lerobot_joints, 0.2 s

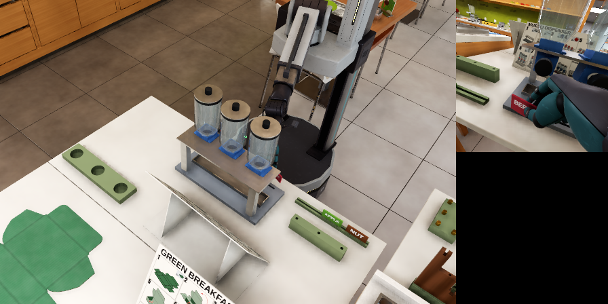R joints -21 73 57 17 -21 15, 667 292 852, 14 47 -87, 99 1 16, 1, tips 16 41 122, 23 60 122, 6 53 123, -8 29 65, -17 31 57. Torso joints 654. Base. Camera 1637 780 2067, -55 -40 -73, -64 77 6
{"j1.pos": -20.8, "j2.pos": 73.5, "j3.pos": 57.3, "j4.pos": 16.7, "j5.pos": -21.3, "j6.pos": 15.3, "grip.pos": 1, "thumb_x.pos": 16.5, "thumb_y.pos": 41.0, "thumb_z.pos": 121.7, "index_x.pos": 22.9, "index_y.pos": 59.9, "index_z.pos": 122.1, "middle_x.pos": 5.9, "middle_y.pos": 53.2, "middle_z.pos": 123.3, "ring_x.pos": -8.0, "ring_y.pos": 28.7, "ring_z.pos": 65.0, "little_x.pos": -17.0, "little_y.pos": 31.1, "little_z.pos": 56.7, "t1.pos": 654.4, "forward.pos": 0.0, "left.pos": 0.0, "turn_left.pos": 0.0}

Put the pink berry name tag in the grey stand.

{"j1.pos": -18.7, "j2.pos": 73.4, "j3.pos": 76.1, "j4.pos": 19.7, "j5.pos": -21.5, "j6.pos": 10.4, "grip.pos": 0, "thumb_x.pos": 15.7, "thumb_y.pos": 54.0, "thumb_z.pos": 116.5, "index_x.pos": 23.0, "index_y.pos": 56.4, "index_z.pos": 121.2, "middle_x.pos": 4.8, "middle_y.pos": 42.6, "middle_z.pos": 117.8, "ring_x.pos": -8.2, "ring_y.pos": 28.9, "ring_z.pos": 63.8, "little_x.pos": -16.2, "little_y.pos": 30.9, "little_z.pos": 57.7, "t1.pos": 654.4, "forward.pos": -0.1, "left.pos": 0.0, "turn_left.pos": 0.0}
